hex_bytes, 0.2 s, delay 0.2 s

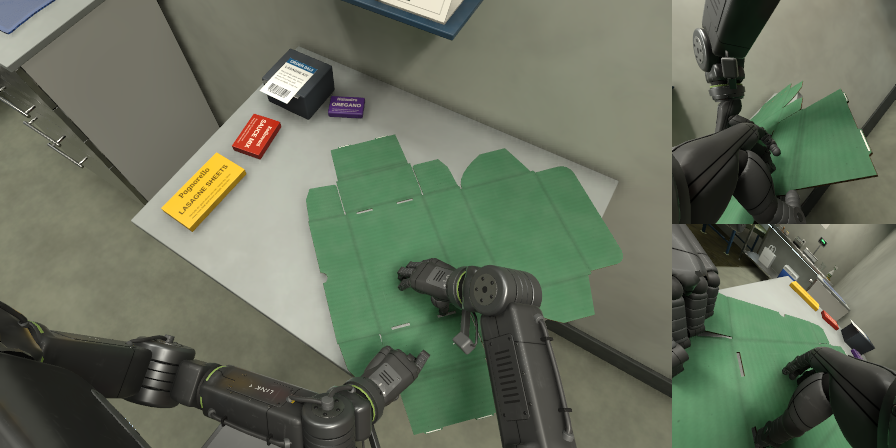R 93 736 228, 0 100 0, -79 0 61, 70, tips 12 0 105, 17 82 106, 4 83 105, -10 83 102, -23 83 88. L 52 742 99, 19 97 17, -71 26 -65, 30, tips 12 -10 91, 13 -68 91, 5 -37 63, -8 -34 56, -18 -33 50. Base. Camera 751, -7 89 46, 100 8 0

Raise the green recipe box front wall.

8008008008008008001758008008008008008008008008008008008008008008007CA7A46FF8F7853914A20800800800800800800800800800800800800800800800800800800
